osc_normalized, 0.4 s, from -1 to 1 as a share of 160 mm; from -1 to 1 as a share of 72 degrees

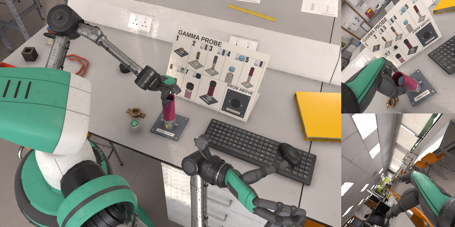R 391 -454 438, 83 -54 17, -56 -82 10, 96, tips 15 -12 123, 21 106 124, 4 106 125, -13 107 122, -28 104 102. L 448 105 176, 0 -1 -100, -89 -45 1, 28, tips 19 -17 124, 14 -75 125, 7 -45 62, -10 -43 56, -22 -41 51. Base. Camera 52 -539 1019, 33 53 -78, 83 -56 -4

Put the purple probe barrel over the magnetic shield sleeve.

[0.000, 0.000, 0.000, 0.000, 0.000, 0.000, -1.00, 0.000, 0.000, 0.000, 0.000, 0.000, 0.000, 0.000, 0.000, 0.000, 0.000, 0.000, 0.000, 0.000, 0.000, 0.000, 0.000, 0.004, 0.001, -0.001, -0.008, -0.619, 0.73, -0.014, 0.011, 0.007, 0.000, 0.000, 0.000, 0.000, 0.000, 0.000, 0.000, 0.000, 0.000, 0.000, 0.000, 0.000, 0.000, 0.000, 0.000]
